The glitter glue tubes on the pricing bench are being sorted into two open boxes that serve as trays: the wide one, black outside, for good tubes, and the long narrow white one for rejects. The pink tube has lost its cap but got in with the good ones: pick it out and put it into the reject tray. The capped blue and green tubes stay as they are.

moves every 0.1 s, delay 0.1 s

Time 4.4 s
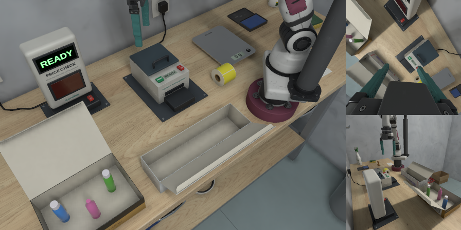C552 R481621412500600500515500599080

hold
R499502495500498501500
R497505486500495502493
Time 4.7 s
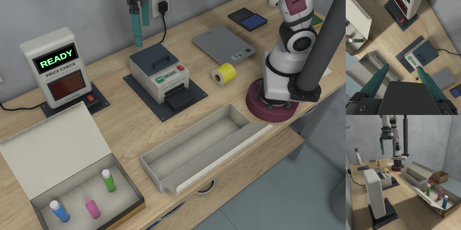C552 R481621412500600500515500599080

R493510472500491505500
R490516459500487507494
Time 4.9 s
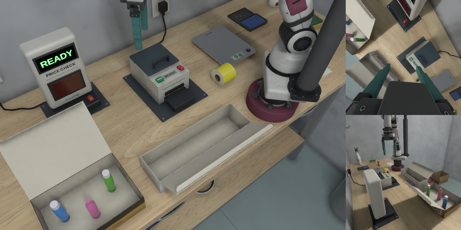C552 R480622408498600500510500599073

R488520450500484509500
R487521446499483510495
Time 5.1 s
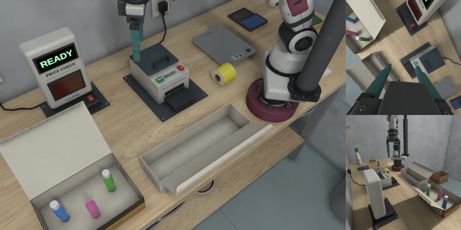C552 R478626399493600500500500600067

R486521445498483510500
R486522444498484509495
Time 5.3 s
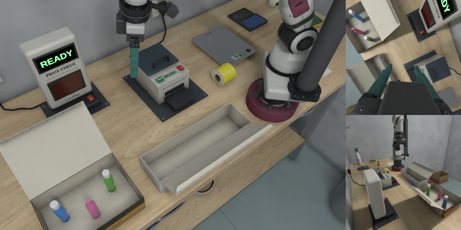C552 R474632385484599498485500599062

R486523444497484509500
R486523445496485510494
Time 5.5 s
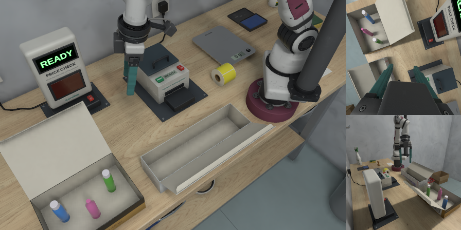C552 R471637373479598495474499597057

R486523445496486510500
R486524445495486510497
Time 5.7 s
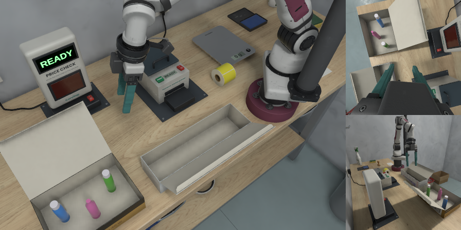C552 R469640365474596492467499594051

R485525445495487509500
R485525446495488509500
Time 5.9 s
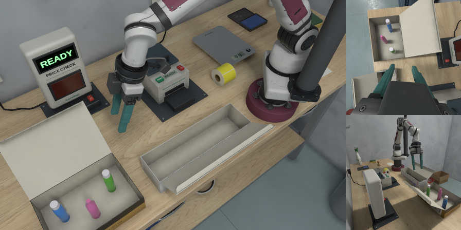C552 R465647351469594485456499590048

R485527447495489508500
R485529449495491507500
